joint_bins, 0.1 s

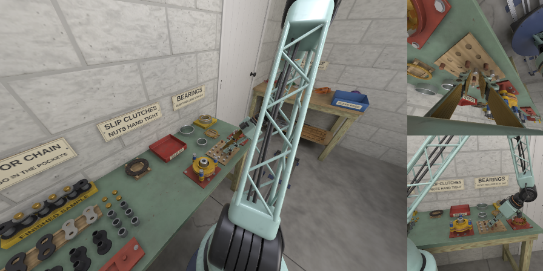R joints 75 39 121 45 52 22, 353 -467 47, 45 46 -76, -71 70 0, 25. Torso joints 27. Base. Camera 36 144 670, 51 -60 -61, -76 -65 0

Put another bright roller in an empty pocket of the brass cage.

128 128 128 128 129 128 13 128 128 128 128
